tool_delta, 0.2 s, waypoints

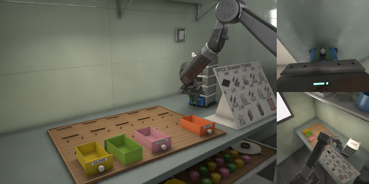R 322 376 1247, 29 90 32, -73 0 68, 17. Base. Camera 410, -1 24 97, 100 3 0

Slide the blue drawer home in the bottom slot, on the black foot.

R487500507500500500484 B500500500
